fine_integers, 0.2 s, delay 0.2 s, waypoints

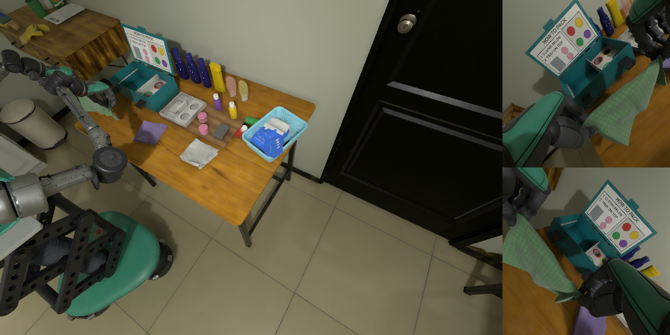R 552 44 872, 0 1 -100, 97 24 1, 0, tips 14 40 124, 21 52 126, 4 50 125, -12 47 122, -28 49 109. L 555 233 873, -1 1 -100, -97 24 1, 0, tips 16 -41 124, 22 -52 126, 3 -47 125, -12 -47 122, -27 -49 110. Base. Camera 230 -888 1528, 42 30 -86, 48 -87 -7
55192,4437,87191,-19299,-24780,-131,0,1439,4032,12415,2093,5235,12605,449,4977,12477,-1205,4666,12173,-2758,4877,10921,55489,23341,87315,-19363,24716,183,0,1579,-4096,12411,2233,-5176,12614,345,-4722,12545,-1226,-4673,12153,-2720,-4936,10951,0,0,0

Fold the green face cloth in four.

55169,4003,87170,-19300,-24779,-136,0,1966,7395,10646,1900,3139,11630,490,4127,11981,-1206,4660,12174,-2795,4929,10917,55510,23795,87334,-19179,24748,169,4,1969,-7445,10600,1829,-2990,11583,459,-3790,12012,-1201,-4705,12146,-2715,-4932,10951,3,-38,0
